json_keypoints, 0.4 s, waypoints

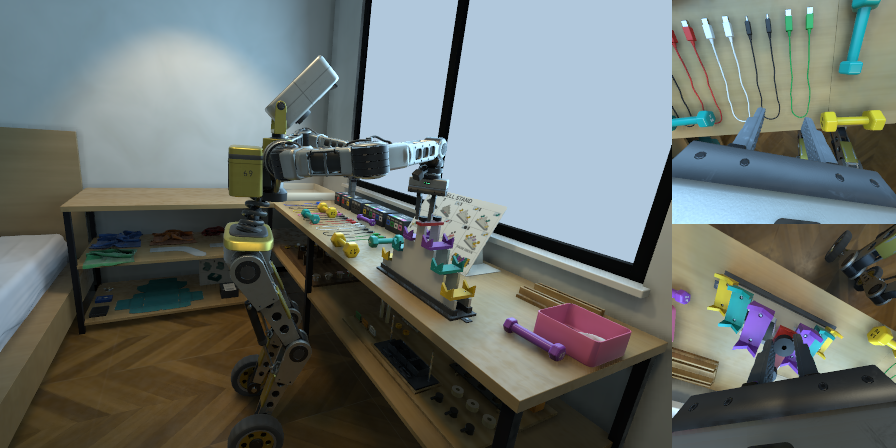R 464 -326 250, 0 0 -100, -76 65 0, 26. L 420 270 211, 0 0 -100, -14 -99 0, 52. Base. Camera -77 -1226 471, 27 93 -25, 96 -26 8
{"right": {"points": [464.6, -325.9, 370.4, 481.7, -340.8, 250.3, 446.9, -310.7, 250.5]}, "left": {"points": [420.3, 269.8, 331.2, 415.4, 234.1, 211.2, 425.3, 305.2, 211.1]}, "base": [0.0, 0.0, 0.000]}

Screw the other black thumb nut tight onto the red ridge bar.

{"right": {"points": [464.5, -326.0, 371.4, 487.5, -345.8, 251.4, 441.2, -305.9, 251.5]}, "left": {"points": [420.1, 269.9, 331.2, 415.3, 234.2, 211.3, 425.2, 305.3, 211.2]}}
